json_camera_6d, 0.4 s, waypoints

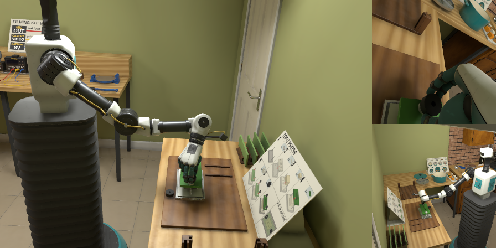R 23 215 1228, -6 91 41, -42 35 -83, 29, tips 15 24 124, 24 68 126, 6 68 126, -10 43 56, -22 42 51. Base. Camera 816, 6 -91 -42
{"arm": {"position": [0.023, 0.215, 1.228], "rotation": [0.903, 0.225, -0.365, -0.425, 0.350, -0.835], "gripper": 0.029, "thumb": [0.015, 0.024, 0.124], "index": [0.024, 0.068, 0.126], "middle": [0.006, 0.068, 0.126], "ring": [-0.010, 0.043, 0.056], "little": [-0.022, 0.042, 0.051]}, "base": [0.000, 0.000, 0.000]}

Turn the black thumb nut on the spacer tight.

{"arm": {"position": [0.022, 0.215, 1.228], "rotation": [0.985, -0.013, 0.171, 0.160, 0.420, -0.893], "gripper": 0.045, "thumb": [0.016, 0.016, 0.124], "index": [0.024, 0.076, 0.126], "middle": [0.006, 0.078, 0.125], "ring": [-0.010, 0.041, 0.060], "little": [-0.021, 0.040, 0.054]}, "base": [0.000, 0.000, 0.000]}
